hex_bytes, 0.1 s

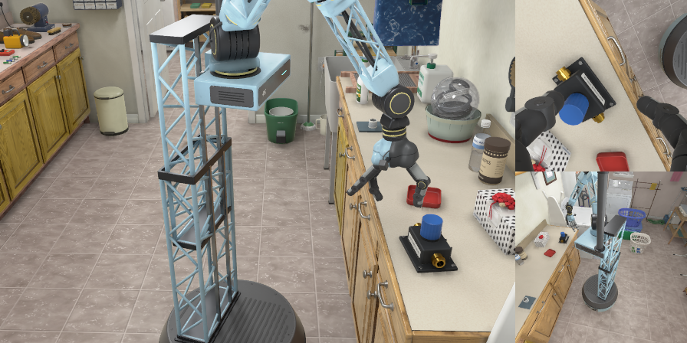R 366 738 1232, 14 99 -5, -82 14 56, 86, tips 0 -56 176, 30 123 159, 0 53 178, -30 123 159. Base. Camera 962, -1 47 88, 100 2 0

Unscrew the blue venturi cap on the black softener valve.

73076E87C7B27F67C270B800800800800800800800800800800800800800800800
